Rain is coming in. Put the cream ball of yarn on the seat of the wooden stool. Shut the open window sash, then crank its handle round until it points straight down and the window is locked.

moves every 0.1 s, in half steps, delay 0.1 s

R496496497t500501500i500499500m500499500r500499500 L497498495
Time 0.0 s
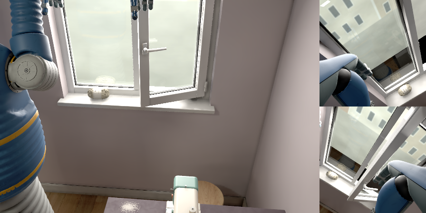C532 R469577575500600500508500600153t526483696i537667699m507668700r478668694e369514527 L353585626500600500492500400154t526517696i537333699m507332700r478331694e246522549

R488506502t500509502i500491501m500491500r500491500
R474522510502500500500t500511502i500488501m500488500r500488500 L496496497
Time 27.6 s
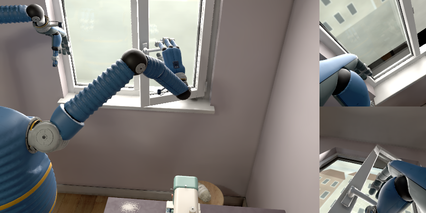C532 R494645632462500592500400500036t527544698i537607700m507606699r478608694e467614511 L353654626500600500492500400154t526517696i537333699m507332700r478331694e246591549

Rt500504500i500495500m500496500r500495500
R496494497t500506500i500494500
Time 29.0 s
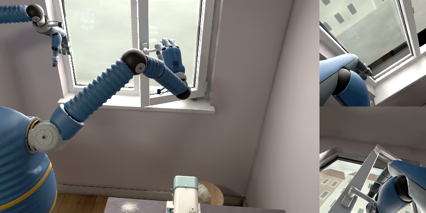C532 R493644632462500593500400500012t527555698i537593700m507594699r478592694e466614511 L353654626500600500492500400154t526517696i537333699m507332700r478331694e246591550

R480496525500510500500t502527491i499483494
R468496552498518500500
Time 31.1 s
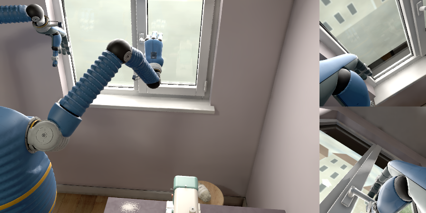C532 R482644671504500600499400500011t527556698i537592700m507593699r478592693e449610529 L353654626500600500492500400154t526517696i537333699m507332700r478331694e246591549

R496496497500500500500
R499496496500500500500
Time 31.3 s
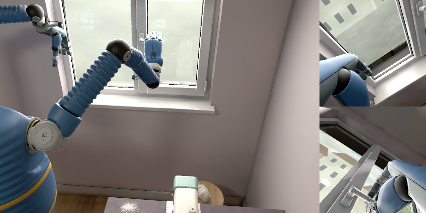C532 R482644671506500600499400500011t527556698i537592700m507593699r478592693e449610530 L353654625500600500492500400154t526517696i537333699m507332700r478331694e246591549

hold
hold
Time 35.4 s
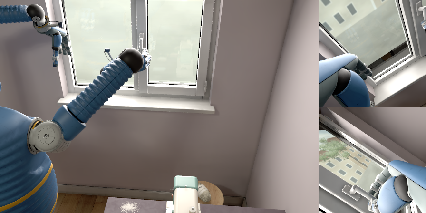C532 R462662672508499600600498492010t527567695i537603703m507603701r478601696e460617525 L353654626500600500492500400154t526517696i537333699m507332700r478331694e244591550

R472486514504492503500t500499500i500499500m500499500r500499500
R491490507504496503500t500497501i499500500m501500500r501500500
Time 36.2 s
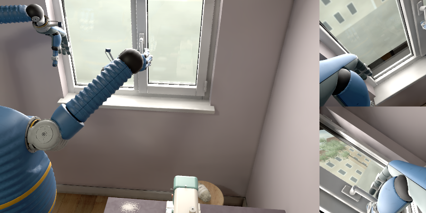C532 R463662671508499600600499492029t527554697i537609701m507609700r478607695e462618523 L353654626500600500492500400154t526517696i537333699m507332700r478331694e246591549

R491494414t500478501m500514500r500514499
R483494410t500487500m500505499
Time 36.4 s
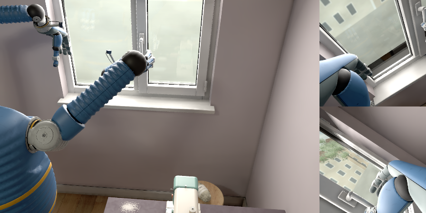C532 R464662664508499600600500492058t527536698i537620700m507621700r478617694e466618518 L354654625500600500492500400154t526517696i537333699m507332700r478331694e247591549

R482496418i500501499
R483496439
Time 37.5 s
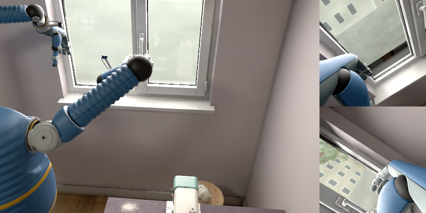C532 R462662647507498600600500493069t527528698i537623699m507623699r478623693e473618505 L353654626500600500492500400154t526517696i537333699m507332700r478331694e246591550

R501494496
hold
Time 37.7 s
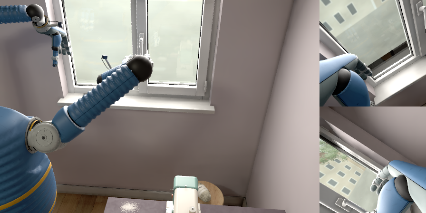C532 R462662647507498600600500493069t527528698i537623699m507623699r478623693e473618505 L353654626500600500492500400154t526517696i537333699m507332700r478331694e246591550

hold
hold
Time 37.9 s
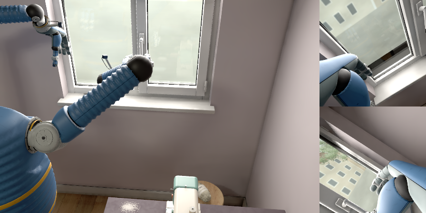C532 R462662647507498600600500493069t527528698i537623699m507623699r478623693e473618505 L353654626500600500492500400154t526517696i537333699m507332700r478331694e246591550

hold
hold
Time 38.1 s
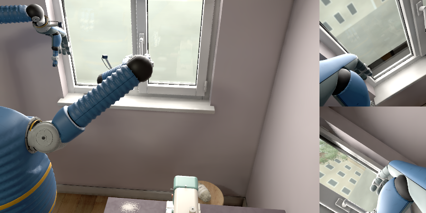C532 R462662647507498600600500493069t527528698i537623699m507623699r478623693e473618504 L353654626500600500492500400154t526517696i537333699m507332700r478331694e246591550

R496496497
hold
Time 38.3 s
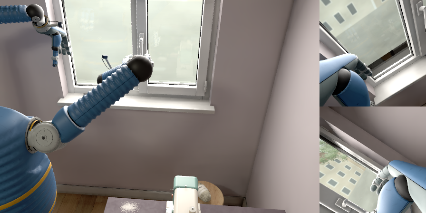C532 R462662647507498600600500493069t527528698i537623699m507623699r478623693e473618505 L353654626500600500492500400154t526517696i537333699m507332700r478331694e246591550

hold
hold
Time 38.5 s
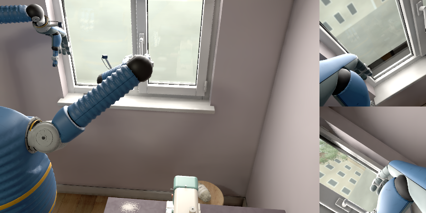C532 R462662647507498600600500493069t527528698i537623699m507623699r478623693e473618505 L353654626500600500492500400154t526517696i537333699m507332700r478331694e246591550

done
